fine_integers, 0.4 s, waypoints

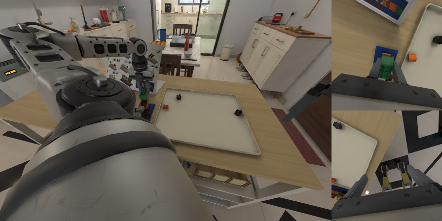R 402 26 263, 0 0 -100, 0 -100 0, 110. L 215 562 110, 1 0 -100, 79 -61 1, 31. Base. Head 62 44. Camera 78 71 446, 34 63 -70, 88 -47 0
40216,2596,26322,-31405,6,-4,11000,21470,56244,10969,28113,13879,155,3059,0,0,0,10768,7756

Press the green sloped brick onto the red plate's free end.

40247,2665,26312,-31413,7,2,11000,21446,56172,9565,28119,13855,89,0,1,-2,-5,10742,7754
